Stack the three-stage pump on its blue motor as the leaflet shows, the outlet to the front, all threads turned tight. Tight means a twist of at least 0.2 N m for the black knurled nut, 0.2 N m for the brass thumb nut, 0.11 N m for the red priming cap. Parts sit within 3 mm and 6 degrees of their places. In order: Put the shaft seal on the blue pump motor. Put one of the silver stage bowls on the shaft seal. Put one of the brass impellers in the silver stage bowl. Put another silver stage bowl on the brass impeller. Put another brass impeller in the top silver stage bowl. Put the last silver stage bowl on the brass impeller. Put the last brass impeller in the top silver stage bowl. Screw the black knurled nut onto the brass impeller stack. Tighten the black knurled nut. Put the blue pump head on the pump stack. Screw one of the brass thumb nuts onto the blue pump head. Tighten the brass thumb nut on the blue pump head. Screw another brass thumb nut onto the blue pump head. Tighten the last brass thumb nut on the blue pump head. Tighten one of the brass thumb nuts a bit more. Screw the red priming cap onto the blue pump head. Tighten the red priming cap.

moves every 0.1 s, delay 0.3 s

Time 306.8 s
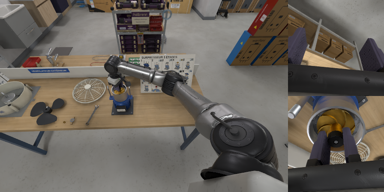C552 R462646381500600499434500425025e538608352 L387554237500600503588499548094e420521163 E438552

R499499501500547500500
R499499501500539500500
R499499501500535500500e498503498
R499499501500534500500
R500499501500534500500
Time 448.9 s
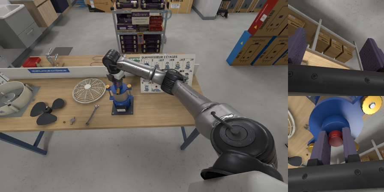C552 R462638381501600500578499437024e538606353 L387554237500600503588499548094e420521163 E438552

hold
R501500500500502500500
hold
hold
R500500500500500500511
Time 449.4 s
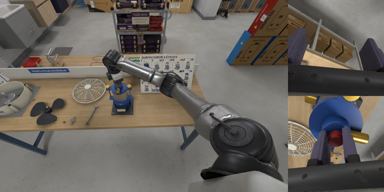C552 R462638381500600500548500413023e537608351 L387554237500600503588499548094e420521163 E438552

hold
hold
hold
hold
hold
hold
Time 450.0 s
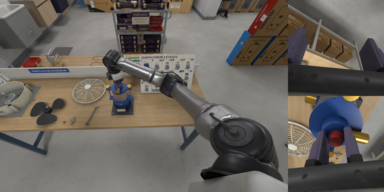C552 R462638381500600500548500412034e537608351 L387554237500600503588499548094e420521163 E438552

hold
R500491500e501492504
R501480499e503484508
R504468496e508475513
R508464490e514469515
R517466481e524471514
R524472472e530478511
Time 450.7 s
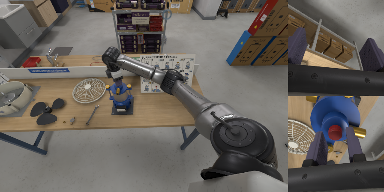C552 R463630380500600500548500412034e539602355 L387554237500600503588499548094e420521163 E438552

R529482466e535480509
R530489464e535485506
R529493465
R527495468
R521496475
